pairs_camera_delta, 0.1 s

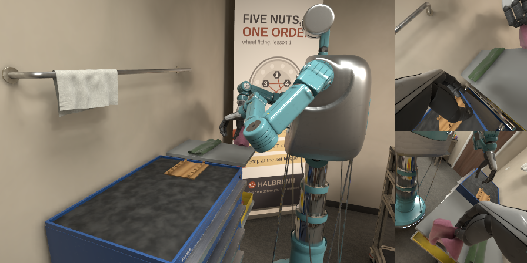R 268 -47 1552, 8 93 37, -41 36 -84, 0, tips 15 44 121, 21 57 125, 4 55 124. L 156 18 1254, -13 93 34, 79 31 -53, 36, tips 15 -21 124, 21 -72 125, 4 -73 125. Base. Camera 1439, -1 -97 -24

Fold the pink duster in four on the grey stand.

R: position x=-1 y=+9 z=+3 rotation rx=+2.3 ry=+0.2 rz=-1.0 thumb thumb_x=+3 thumb_y=+19 thumb_z=-9 index index_x=-1 index_y=-15 index_z=-6 middle middle_x=+0 middle_y=-5 middle_z=-2 | L: position x=+0 y=+0 z=+0 grip=+1 thumb thumb_x=+0 thumb_y=+0 thumb_z=+0 | base forward=+0 left=+0 turn_left=+0.0
